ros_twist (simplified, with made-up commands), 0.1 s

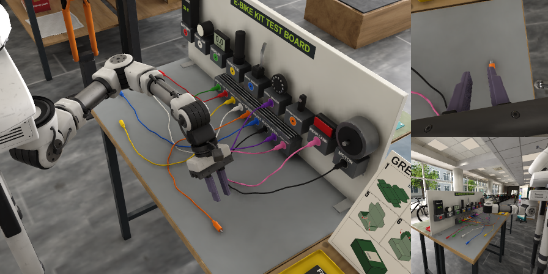R 609 -293 114, 5 -50 -86, -99 -11 1, 25. Base. Camera 141 -952 1036, 40 63 -67, 84 -54 0

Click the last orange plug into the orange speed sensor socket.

twist: {linear: {x: -0.050, y: -0.038, z: -0.132}, angular: {x: -0.04, y: -0.02, z: -0.16}}
gripper: {position: 0.025}
cmd_vel: {linear: {x: 0.000, y: 0.000}, angular: {z: 0.00}}
